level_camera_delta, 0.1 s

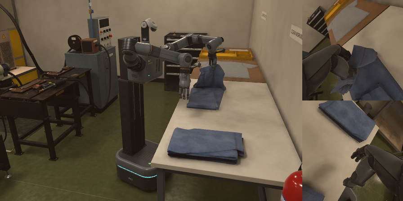R 221 585 1571, 10 91 40, -21 42 -89, 73, tips 17 2 123, 28 91 125, 6 91 125, -17 91 121. L 504 564 2071, -4 99 -16, -27 -16 -95, 9, tips 17 -36 122, 25 -62 123, 6 -63 124, -14 -60 122. Base. Camera 1590, -1 37 93, 100 2 0

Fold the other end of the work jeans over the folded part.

R500500500500500500499t500500500i500500500m500499500r500500500 L494499476499500501491t500495498i500503499m500501500r500500499
